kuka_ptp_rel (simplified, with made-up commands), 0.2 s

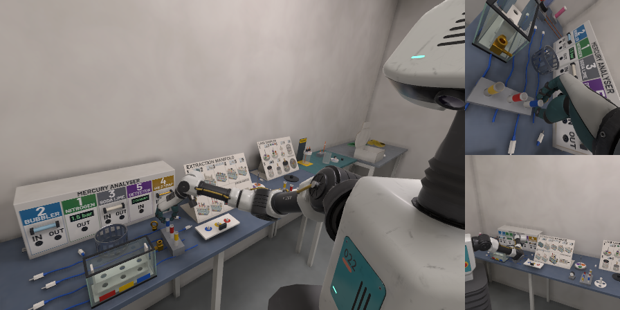R joints 17 51 73 59 -58 -41, 490 -587 98, 9 -24 -97, 94 35 0, 15, tips 15 31 124, 23 61 126, 7 62 125, -10 40 66, -21 39 60. Torso joints 441. Base. Camera 247 202 685, -2 -95 -33, -100 0 7

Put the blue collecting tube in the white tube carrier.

PTP_REL {A1 0.06, A2 -0.13, A3 -0.13, A4 -0.09, A5 0.05, A6 -0.10}
GRIP(0.0)
SET_thumb({thumb_x 0.1, thumb_y 3.5, thumb_z 0.0})
SET_index({index_x 0.0, index_y -4.7, index_z -1.0})
SET_middle({middle_x 0.5, middle_y -3.8, middle_z 0.0})
